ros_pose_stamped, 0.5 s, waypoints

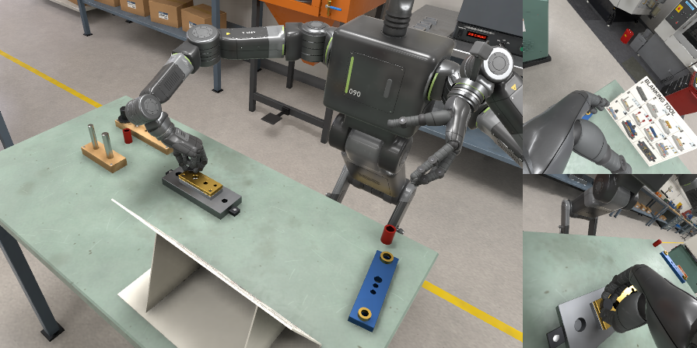R 443 -336 67, -1 0 -100, -63 77 0, 13, tips 14 32 124, 24 59 125, 6 62 125, -10 40 62, -21 40 56. L 405 214 370, 57 -68 -47, -55 -73 40, 96, tips 15 12 123, 21 -106 124, 4 -106 125, -13 -107 122, -28 -104 102. Base. Camera 1087 369 816, -63 -45 -63, -61 79 5
right_pose: {position: {x: 0.4431, y: -0.3365, z: 0.0666}, orientation: {x: 0.336, y: -0.942, z: -0.001, w: 0.002}}
right_gripper: {position: 0.0129}
right_thumb: {thumb_x: 0.0136, thumb_y: 0.0322, thumb_z: 0.1239}
right_index: {index_x: 0.0236, index_y: 0.0588, index_z: 0.1252}
right_middle: {middle_x: 0.0062, middle_y: 0.0615, middle_z: 0.1253}
right_ring: {ring_x: -0.0098, ring_y: 0.0399, ring_z: 0.0616}
right_little: {little_x: -0.0208, little_y: 0.0398, little_z: 0.0555}
left_pose: {position: {x: 0.4050, y: 0.2140, z: 0.3698}, orientation: {x: 0.839, y: -0.175, z: 0.404, w: 0.320}}
left_gripper: {position: 0.0960}
left_thumb: {thumb_x: 0.0150, thumb_y: 0.0120, thumb_z: 0.1231}
left_index: {index_x: 0.0211, index_y: -0.1056, index_z: 0.1242}
left_middle: {middle_x: 0.0040, middle_y: -0.1062, middle_z: 0.1253}
left_ring: {ring_x: -0.0126, ring_y: -0.1069, ring_z: 0.1215}
left_little: {little_x: -0.0282, little_y: -0.1044, little_z: 0.1022}
base: {forward: 0.0000, left: 0.0000, turn_left: 0.000}

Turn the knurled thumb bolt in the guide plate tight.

right_pose: {position: {x: 0.4438, y: -0.3370, z: 0.0675}, orientation: {x: 0.141, y: -0.990, z: 0.000, w: -0.001}}
right_gripper: {position: 0.0000}
right_thumb: {thumb_x: 0.0205, thumb_y: 0.0664, thumb_z: 0.1078}
right_index: {index_x: 0.0210, index_y: 0.0416, index_z: 0.1182}
right_middle: {middle_x: 0.0053, middle_y: 0.0427, middle_z: 0.1164}
right_ring: {ring_x: -0.0097, ring_y: 0.0408, ring_z: 0.0569}
right_little: {little_x: -0.0212, little_y: 0.0409, little_z: 0.0515}
left_pose: {position: {x: 0.4049, y: 0.2141, z: 0.3698}, orientation: {x: 0.839, y: -0.175, z: 0.404, w: 0.320}}
